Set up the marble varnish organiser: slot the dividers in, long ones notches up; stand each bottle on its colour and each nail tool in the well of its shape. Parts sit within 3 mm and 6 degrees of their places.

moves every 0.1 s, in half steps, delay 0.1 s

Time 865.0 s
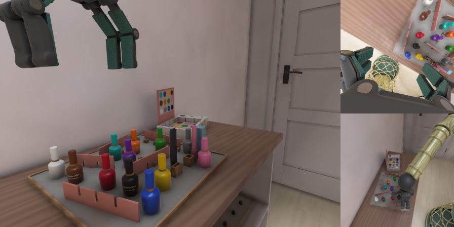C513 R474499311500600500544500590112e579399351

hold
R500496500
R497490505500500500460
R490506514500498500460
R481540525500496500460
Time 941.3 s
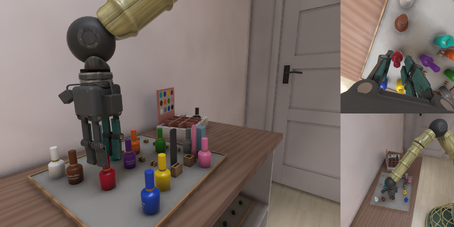C513 R463543344501600500544500590032e561418365

hold
hold
hold
hold
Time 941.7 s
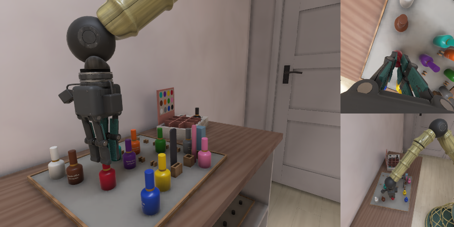C513 R463543344501600500544500590012e561418365

hold
R500488498
R502472500
R503446504
R503426510e537480503
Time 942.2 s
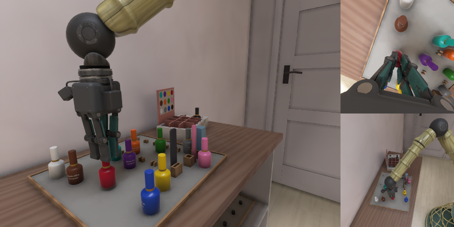C513 R463537344500600500544500590012e563416364

R510414525e548482512
R516418544
R523436565
R529460579
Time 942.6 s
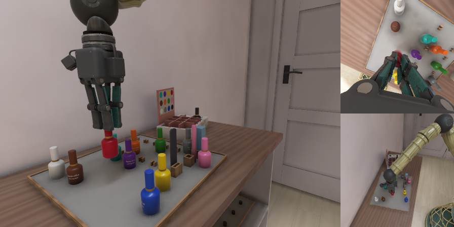C513 R465522351500600500544500590012e575413367

R531480593e552514541
R534490598e548522544
R536496600e548522542
R536494598e545520536
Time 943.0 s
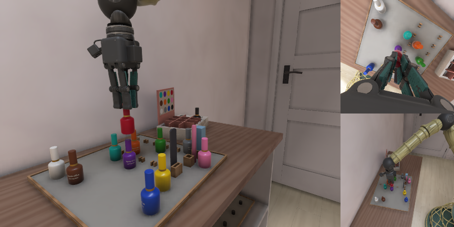C513 R473518371501600499544500590012e586416376

R536494598e543520534
R536496600e541522533
R536496600e539524531
R536496598e536524529
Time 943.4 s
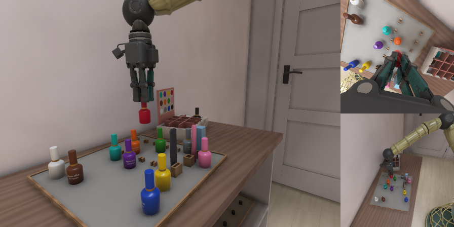C513 R481517393501600499544500590012e596422384

R536494598e534524526
R536494598e532524524
R534494598e528526524
R534494598e523526523
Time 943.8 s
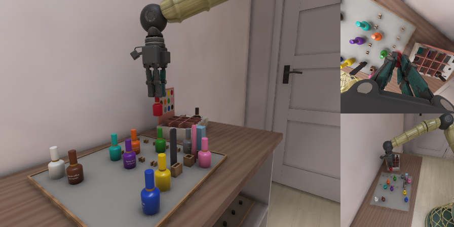C513 R489516414500600499544500590012e603427389

R536496598e521526521
R536494598e517526520
R534494598e513524518
R536496598e509526519
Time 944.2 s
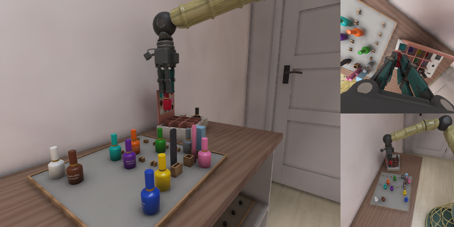C513 R497515436501600499544501590012e607433394

R536498598e504526518
R536502596e500528516
R530514589e497532519
R527532577
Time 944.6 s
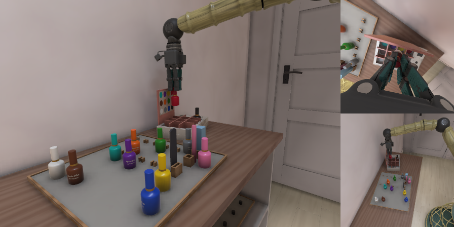C513 R505516457501600499544501590012e608440398

R517546552
R510552525
R501540506
R500524498
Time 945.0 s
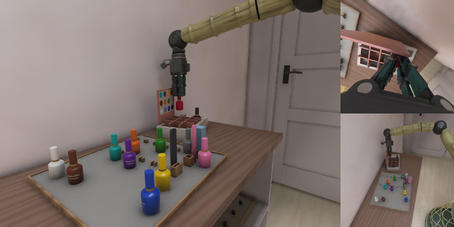C513 R509526467501600499544500590012e606445401

R499508496
hold
R500498498
hold
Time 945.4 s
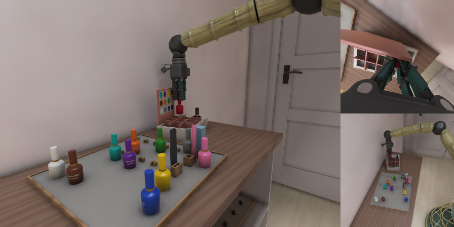C513 R509528467501600500544500590012e606445401

hold
hold
hold
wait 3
R499496496
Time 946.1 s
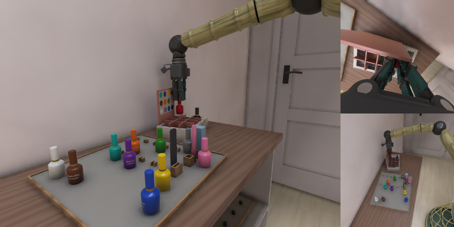C513 R509528467501600500544500590012e606445401

hold
hold
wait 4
R499504496
R499510496
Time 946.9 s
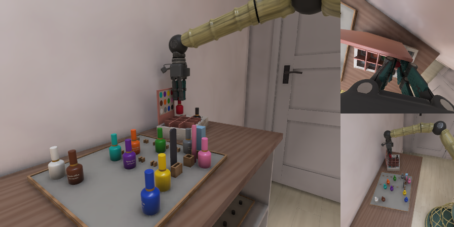C513 R509529466501600500544500590012e606445401

R500520498
R500526500e499516508
R500534500
R500538498
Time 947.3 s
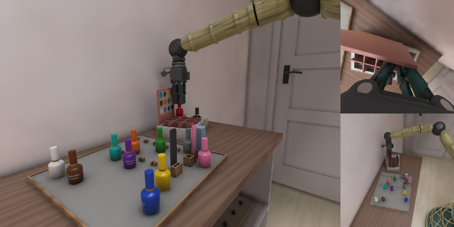C513 R509535467501600500544500590012e606448402

R500530498
R500516498
R500506498
R500502498
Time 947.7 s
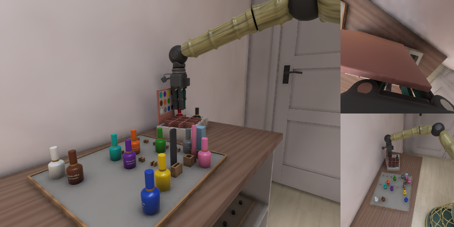C513 R509540466501600500544500590012e606449403

hold
hold
R500500498500500500514
hold
hold
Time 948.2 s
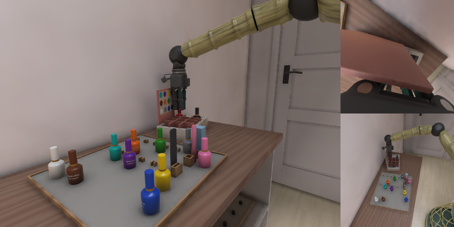C513 R509540466500600500544500590027e606449403

hold
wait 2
R500486498
R499472496
R498458486
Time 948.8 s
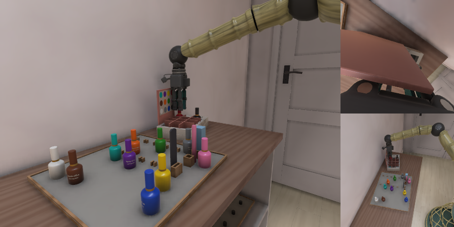C513 R509538466501600500544500590026e606448402

R498452472500500500505
R494460440e521472489
R490474413e526470486
R488486397e522468485
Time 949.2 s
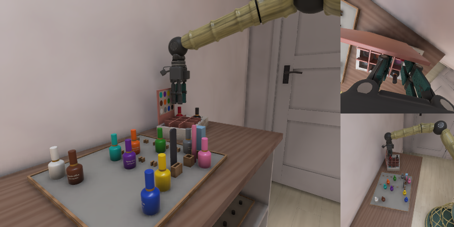C513 R508530457500600500544500590031e610442399

R487490393e518468483
R485494393e512470484
R485496393e506472483
R487496393e504472483
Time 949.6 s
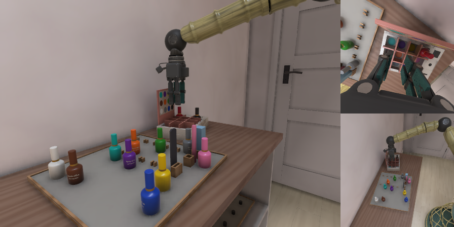C513 R504528435500600500544499590031e613435396

R487498393e500472482
R487496393e493470481
R485498393e489470479
R485496393e487470478
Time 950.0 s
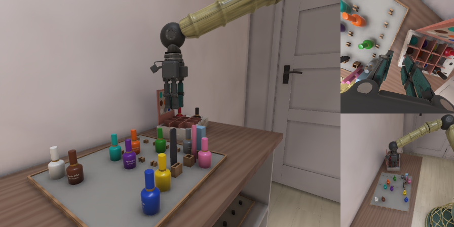C513 R501528412501600501544499590031e612428391

R487496393e483472476
R487496393e481472476
R485498393e476470475
R485498393e472470474
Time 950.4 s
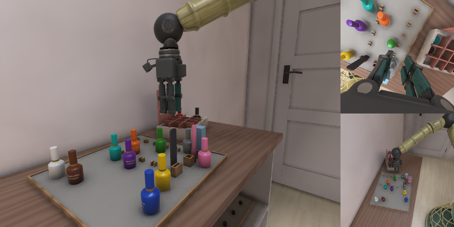C513 R498527390501600501544499590031e608421385

R487496393e470470470
R487496395e467472468
R485496395e465472466
R485498395e461472465
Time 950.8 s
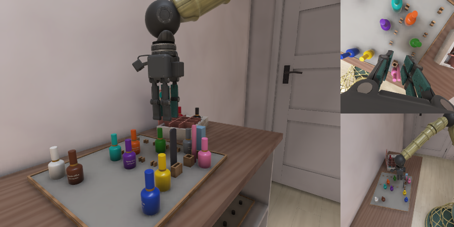C513 R495527367501600501544499590031e601414378

R485496395e461472463
R487498393e458472459
R487500395e456474458
R486506397e452478456
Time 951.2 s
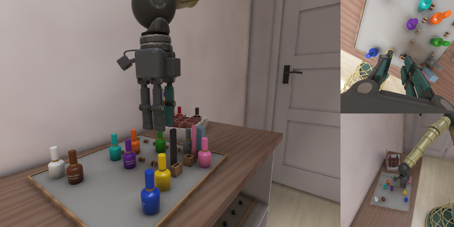C513 R492527344501600501544499590031e591408369

R487516405e448482459
R490532429e449492469
R494540456e457502482
R497536480e471508496
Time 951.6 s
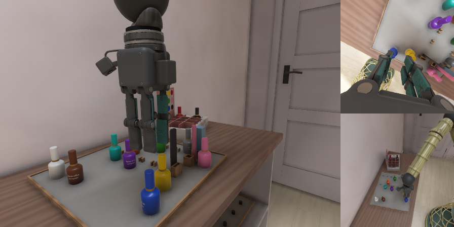C513 R489531326501600501544499590031e581405361

R499526494
R500512500
hold
hold
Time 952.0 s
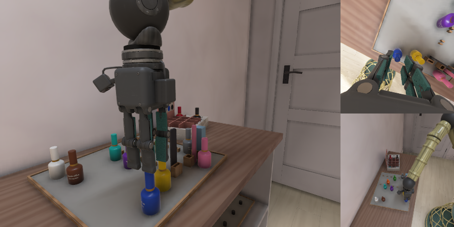C513 R489536325500600500544500590031e578406362

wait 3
R498500500
hold
R500500500
hold
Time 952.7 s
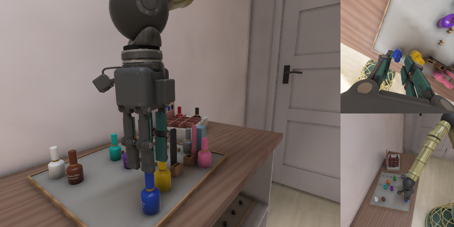C513 R489536325500600500544500590031e578406362

hold
R500500500
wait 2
R500510500
R500520500
R500524500
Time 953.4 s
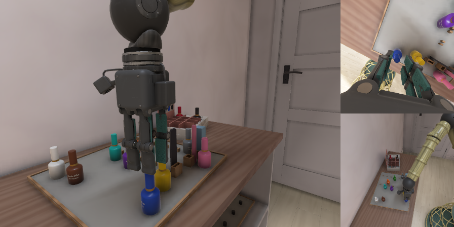C513 R489538325500600500544500590031e577407362

R500524498
R500522498
R500516500
hold
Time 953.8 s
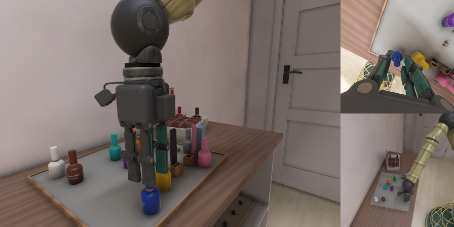C513 R489543325501600500544500590031e574408361

R502502500
R502500498500500500469
R500500498
hold
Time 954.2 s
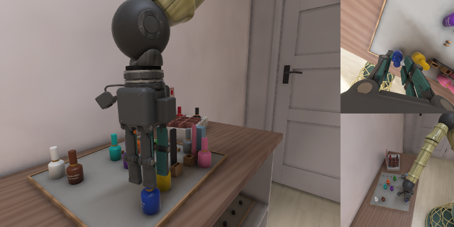C513 R489543325500600500544500590013e574407361

hold
hold
hold
R500486500e511502507
R500468500
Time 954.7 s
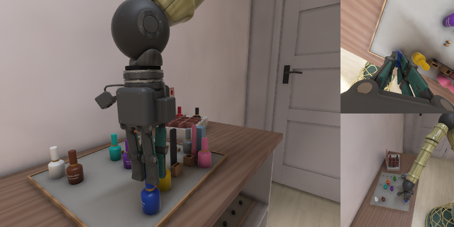C513 R489543325501600500544500590012e575408361

R499440506
R498418512e549484507
R496412527e553492515
R492422546e549498517
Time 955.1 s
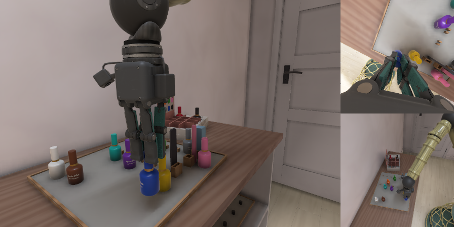C513 R489529327500600500544500590012e585405363

R488440562e541506523
R490460576e532514530
R493482594e527522537
R493496608e524528539
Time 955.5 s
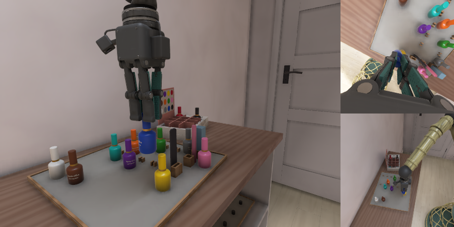C513 R487518342500600499544500590012e593408370

R497502611e524532539
R503502611e525532537
R507502610e527530537
R511504611e527532537
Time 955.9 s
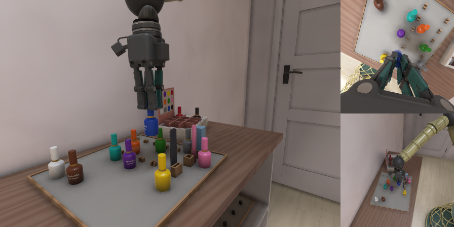C513 R487518366501600499544500590012e599415379

R517504609e531530534
R523504610e533532532
R527500607e534530530
R531502607e534530528
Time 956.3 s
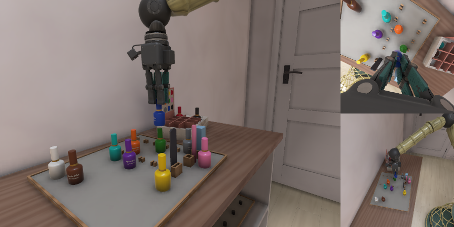C513 R492519390501600499544501590012e607423386

R537502604e536530527
R543502603e540530527
R546502601e540530525
R550502600e541530523
